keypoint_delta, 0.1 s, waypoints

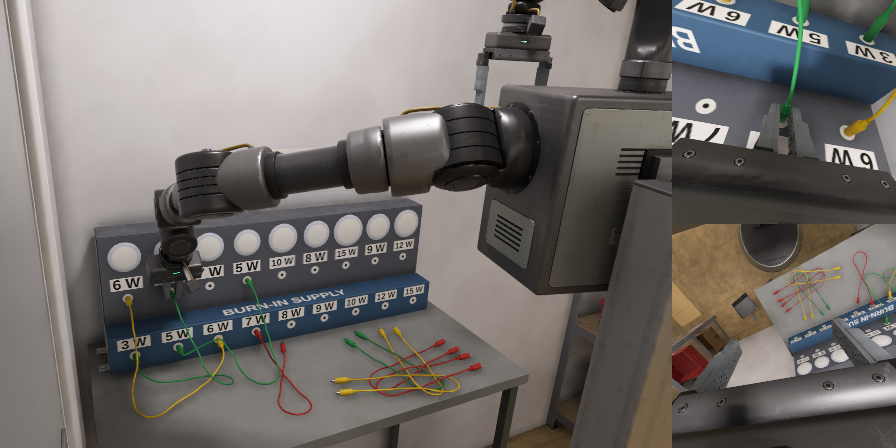R 333 77 1013, 0 100 0, -97 0 -23, 110. L -353 554 1095, -23 87 44, -89 -1 -45, 12. Base. Camera 712, 2 32 95, 100 -5 0

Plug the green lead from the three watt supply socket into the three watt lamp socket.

R497502503501499500501500500 L496500510511500508490500497 B500500500
